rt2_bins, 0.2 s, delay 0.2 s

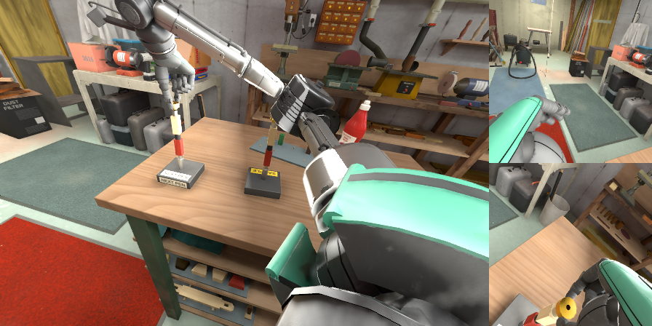R 556 -353 1166, 0 1 -100, 52 -85 -1, 13, tips 15 27 124, 16 66 125, 6 44 65, -10 42 58, -22 41 53. L 448 54 1235, 38 -65 -66, -91 -38 -15, 96, tips 15 12 123, 21 -106 124, 4 -106 125, -13 -107 122, -28 -104 102. Base. Head -52 30. Camera 108 -71 1323, 47 -68 -56, -78 -62 9

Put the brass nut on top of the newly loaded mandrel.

0 128 128 127 126 129 63 255 128 128 128 128 128 128 128 128 128 128 128 128 128 128 128 128 128 128 128 128 128 0 128 128 128 128 128 128 128 128 128 128 128 128 128 128 128 128 128 128 128 128
